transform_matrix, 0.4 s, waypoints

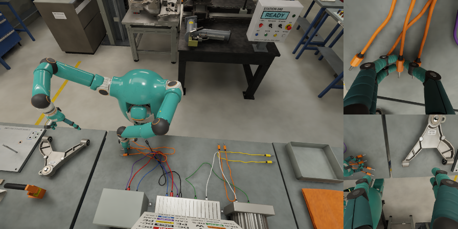R 346 -380 1145, -1 -1 -100, 0 -100 1, 126, tips 0 -75 146, 12 74 147, -12 74 147. L 317 -89 847, 2 -10 -100, 97 24 -1, 11, tips 0 13 145, 12 -14 146, -12 -15 146. Base. Camera 815 285 1972, -59 -5 -80, -8 100 0
right matrix: 1.000 0.001 -0.009 0.346 0.001 -1.000 -0.008 -0.380 -0.009 0.008 -1.000 1.145; gripper: 0.126; thumb: 0.000 -0.075 0.146; index: 0.012 0.074 0.147; middle: -0.012 0.074 0.147
left matrix: -0.240 0.971 0.017 0.317 0.966 0.240 -0.098 -0.089 -0.099 -0.007 -0.995 0.847; gripper: 0.011; thumb: 0.000 0.013 0.145; index: 0.012 -0.014 0.146; middle: -0.012 -0.015 0.146
base: 0.000 0.000 0.000

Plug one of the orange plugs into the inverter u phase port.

right matrix: 1.000 0.001 -0.010 0.346 0.001 -1.000 -0.004 -0.380 -0.010 0.004 -1.000 1.144
left matrix: -0.228 0.973 0.016 0.316 0.968 0.229 -0.105 -0.069 -0.106 -0.008 -0.994 0.897; gripper: 0.000; thumb: 0.000 -0.009 0.134; index: 0.012 0.002 0.139; middle: -0.012 0.004 0.138
